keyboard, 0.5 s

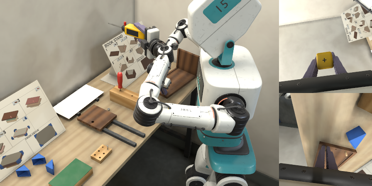R 150 1113 1525, 28 87 41, -83 0 56, 6. L -9 627 1339, -44 1 90, 1 100 0, 42. Base. Camera 1947, 0 59 81, 100 0 0

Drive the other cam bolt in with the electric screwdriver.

R> f1 z13 L> x10
